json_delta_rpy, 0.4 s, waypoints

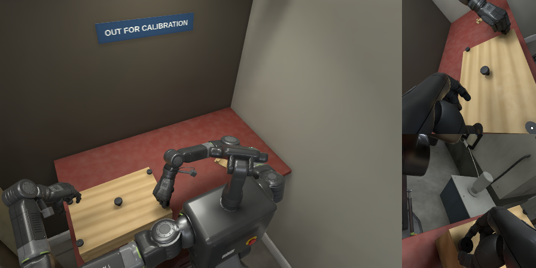R 260 118 968, 0 0 -100, -64 77 0, 12, tips 15 28 124, 15 64 125, 7 45 62, -10 42 56, -22 42 51. L 337 479 1102, 0 0 -100, -41 91 0, 28, tips 15 -17 124, 15 -77 126, 7 -43 74, -10 -40 66, -22 -39 60. Base. Camera -318 369 2026, 59 -41 -69, -49 -87 9

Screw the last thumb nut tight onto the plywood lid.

{"right": {"position": {"x": -0.4, "y": 0.2, "z": -4.3}, "grip": 0.00, "thumb": {"thumb_x": 1.4, "thumb_y": 10.9, "thumb_z": -2.3}, "index": {"index_x": 1.5, "index_y": -10.6, "index_z": -2.9}, "middle": {"middle_x": 0.0, "middle_y": 0.0, "middle_z": -0.1}, "ring": {"ring_x": -0.2, "ring_y": 0.3, "ring_z": -0.3}, "little": {"little_x": 0.4, "little_y": 0.0, "little_z": 0.0}}, "left": {"position": {"x": 0.2, "y": 0.0, "z": 0.0}, "thumb": {"thumb_x": 0.2, "thumb_y": -0.3, "thumb_z": 0.2}, "index": {"index_x": 0.0, "index_y": 0.1, "index_z": 0.0}, "middle": {"middle_x": 0.0, "middle_y": 0.1, "middle_z": -0.3}, "ring": {"ring_x": 0.0, "ring_y": -0.1, "ring_z": 0.1}, "little": {"little_x": 0.2, "little_y": 0.0, "little_z": 0.0}}, "base": {"forward": -0.1, "left": 0.1, "turn_left": 0.0}}
